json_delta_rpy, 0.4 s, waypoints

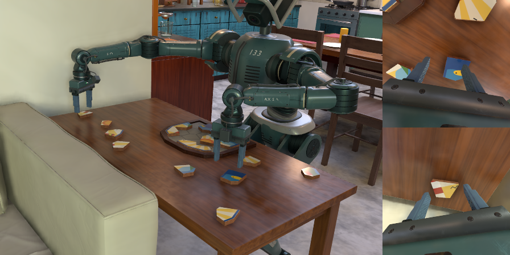R 607 -415 40, 0 0 -100, 83 56 0, 74. L 407 291 47, -1 -1 -100, -42 91 -1, 70. Base. Camera 1195 1204 605, -54 -77 -35, -83 56 5

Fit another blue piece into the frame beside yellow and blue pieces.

{"right": {"position": {"x": -0.2, "y": -0.6, "z": 0.0}}, "left": {"position": {"x": 8.0, "y": 40.4, "z": -14.0}, "rotation": {"roll": 0.1, "pitch": -0.2, "yaw": 1.7}}, "base": {"forward": 0.7, "left": -0.4, "turn_left": 0.0}}
